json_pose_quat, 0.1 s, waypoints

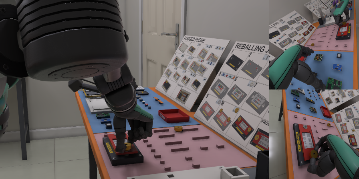R 439 -32 31, -1 1 -100, 63 78 0, 12, tips 17 27 106, 18 64 108, 6 43 74, -10 41 66, -21 39 60. L 478 321 89, 0 -30 -96, -63 75 -23, 96, tips 15 12 123, 21 -106 124, 4 -106 125, -13 -107 122, -28 -104 102. Base. Camera 276 -734 335, 24 95 -21, 97 -25 0
{"right": {"position": [0.439, -0.032, 0.031], "rotation": [0.005, -0.332, -0.943, -0.001], "gripper": 0.012, "thumb": [0.017, 0.027, 0.106], "index": [0.018, 0.064, 0.108], "middle": [0.006, 0.043, 0.074], "ring": [-0.010, 0.041, 0.066], "little": [-0.021, 0.039, 0.060]}, "left": {"position": [0.478, 0.321, 0.089], "rotation": [0.049, 0.328, -0.933, 0.141], "gripper": 0.096, "thumb": [0.015, 0.012, 0.123], "index": [0.021, -0.106, 0.124], "middle": [0.004, -0.106, 0.125], "ring": [-0.013, -0.107, 0.122], "little": [-0.028, -0.104, 0.102]}, "base": [0.000, 0.000, 0.000]}

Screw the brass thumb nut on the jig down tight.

{"right": {"position": [0.438, -0.032, 0.030], "rotation": [0.005, -0.439, -0.899, 0.003], "gripper": 0.000, "thumb": [0.019, 0.042, 0.100], "index": [0.020, 0.050, 0.099], "middle": [0.006, 0.043, 0.071], "ring": [-0.010, 0.041, 0.063], "little": [-0.021, 0.039, 0.057]}, "left": {"position": [0.479, 0.321, 0.089], "rotation": [0.047, 0.332, -0.931, 0.144]}, "base": [0.000, 0.000, -0.001]}
